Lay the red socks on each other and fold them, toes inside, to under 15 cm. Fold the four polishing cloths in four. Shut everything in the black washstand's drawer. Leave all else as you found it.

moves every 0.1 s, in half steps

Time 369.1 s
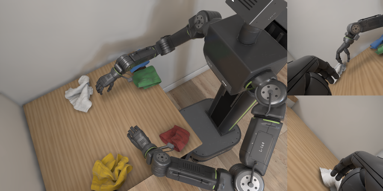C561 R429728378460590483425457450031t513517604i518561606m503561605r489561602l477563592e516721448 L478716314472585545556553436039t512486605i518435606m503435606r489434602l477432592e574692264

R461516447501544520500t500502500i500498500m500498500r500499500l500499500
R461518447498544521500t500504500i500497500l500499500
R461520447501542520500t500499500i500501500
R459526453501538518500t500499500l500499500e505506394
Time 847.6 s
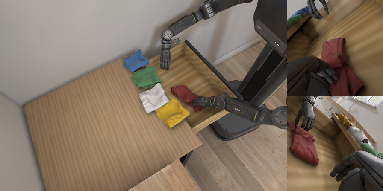C561 R519763442498597476491476403029t513519605i518560606m503560605r490561602l477562592e585708505 L566783381492600505583509445036t512485604i518437606m503437605r489436602l477435592e633701322

hold
Lt501500500
hold
Lt501499500i500501499m500501500r500501500l500498500
Lt500495500i500506500m500505500r500506500l500503500
L502506501l500502500
Lm500505500r500506500
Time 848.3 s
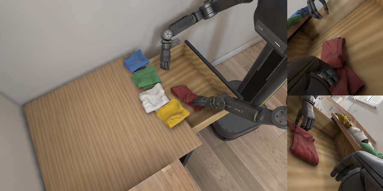C561 R519763442498597476491476403029t513519605i518560606m503560605r490561602l477562592e585709505 L566783381492600505583509445029t512482604i518441606m503441605r489442602l477437592e633701322

Lt501496500i500506500m500506500r500506500l500503500
Li500507500r500506500
Lt501496500i500507499m500506499r500506500
Lt500496500i500508499m500506499r500506500l500504500
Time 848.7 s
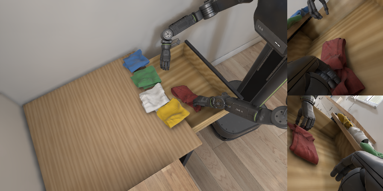C561 R519763442498597476491476403029t513519605i518560606m503560605r490561602l477562592e585709505 L565783381492600505583509445021t512479604i518445606m503446605r489448603l477439592e633701322

Lt500496500i500508499m500505500r500506500
Lt500496500i500506500m500504500r500506500l500504499
Lt500496500i500506500m500504500r500506499l500505499
Lt500496500i500507499m500505500r500506499l500505500
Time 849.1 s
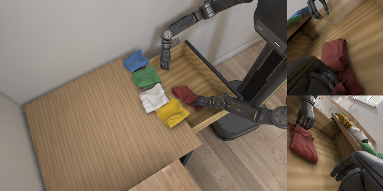C561 R519763442498597476491476404029t513519605i518560606m503560605r490561602l477562592e584709505 L565783381492600505583509445011t512475604i518451606m503451605r489455602l477445591e633701322

L503504497t500495500i500506499m500505500r500506500l500504500
L505500498t500495500i500502499m500505500r500505500l500504500
L503496497t501494500m500505500r500504500l500505500e493490495
L503492497t501493500m500506500l500505500
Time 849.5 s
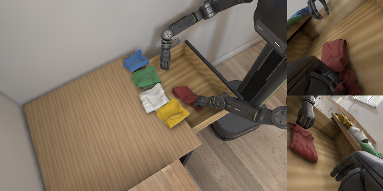C561 R519763442498597476491476403029t513519605i518560606m503560605r490561602l477562592e584709505 L566783381492600505583509445006t512473605i518453606m503455606r489461602l476450592e633701322

L503484497t501492499m500506499l501505500
L502474501t500491499m500506499l501505500
L499464502t500493498i500502499m500503498l501507500
L499458502t501485495i499507498m501506497l500506500
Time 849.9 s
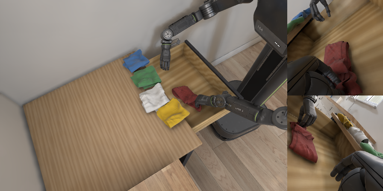C561 R519763442498597476491476403029t513519605i518560606m503560605r490561602l477562592e585709505 L566779381492600505583509445003t512471606i518452606m503457607r489462602l477457592e632699320

L499460502t502477491i499512496m501508496
L499472502t503474489i499514495m501510495
Lm501510495
hold
